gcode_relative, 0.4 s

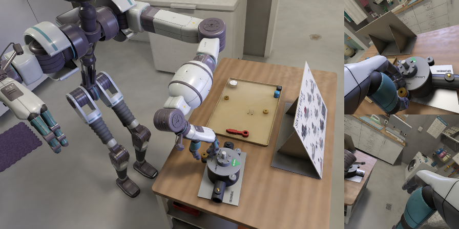R 496 -455 1294, 0 0 -100, 100 0 0, 119, tips 21 -14 152, 30 130 154, 6 130 155. L 721 -50 920, 0 -2 -100, -52 -85 2, 30, tips 22 -33 153, 34 -83 154, 9 -83 155. Base. Camera 1124 -569 1795, -52 49 -69, 76 64 -12

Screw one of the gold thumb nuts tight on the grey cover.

T2 G91 G1 X-0.5 Y0.2 Z0.6 A-0.2 B0.0 C7.7 S29.7
